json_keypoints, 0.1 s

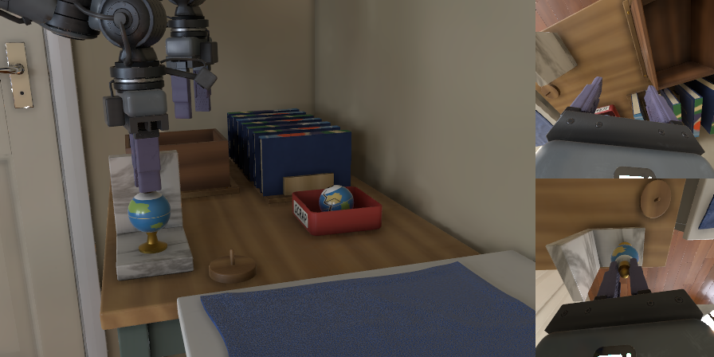R 272 53 121, 0 0 -100, 66 -75 0, 21. L 222 310 182, 0 0 -100, -4 100 0, 76. Base. Camera 650 -561 312, -31 91 -27, 95 31 -2
{"right": {"points": [272.6, 53.2, 241.4, 258.7, 68.7, 121.5, 285.8, 38.2, 121.4]}, "left": {"points": [222.1, 309.5, 301.5, 220.0, 357.4, 181.6, 223.6, 261.7, 181.5]}, "base": [0.0, 0.0, 0.000]}

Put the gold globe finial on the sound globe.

{"right": {"points": [272.5, 53.4, 240.5, 253.7, 74.3, 120.5, 290.8, 32.6, 120.4]}, "left": {"points": [222.0, 309.4, 301.6, 219.9, 357.3, 181.6, 223.5, 261.6, 181.6]}, "base": [0.0, -0.1, 0.000]}
